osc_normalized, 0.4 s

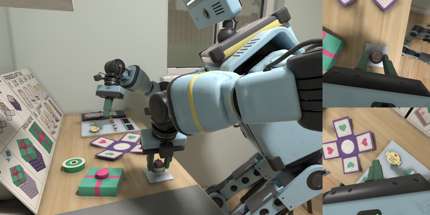R 610 -27 92, 10 41 -91, 97 -25 -1, 0. L 363 289 36, 14 -37 -92, -94 -35 0, 39. Base. Camera 320 853 337, 6 -97 -23, -100 -7 1

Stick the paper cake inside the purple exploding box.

[0.000, 0.000, 0.000, 0.000, 0.000, 0.000, 1.00, 0.102, -0.122, 0.217, 0.001, -0.002, -0.132, 0.33, 0.000, 0.000, 0.000]
